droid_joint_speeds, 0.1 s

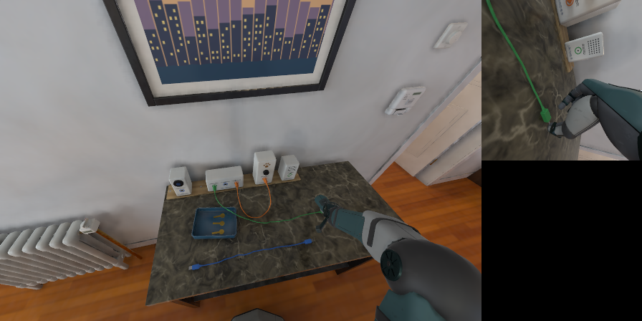R joints -54 48 97 -13 -47, 463 522 43, 54 -1 -84, 1 100 0, 20, tips 15 22 125, 15 72 125, 6 44 74. Torso joints 575. Base. Head 75 45. Camera -39 251 769, 18 68 -71, 97 -26 0

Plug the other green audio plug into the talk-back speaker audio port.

[-0.01, 0.16, -0.07, -0.09, 0.01, 0.79, 0.000, 0.000, 0.000, 0.000, 0.000, 0.000, 0.000, 0.000, 0.000, 0.000, 0.000, 0.000, 0.00, 0.00, 0.00]
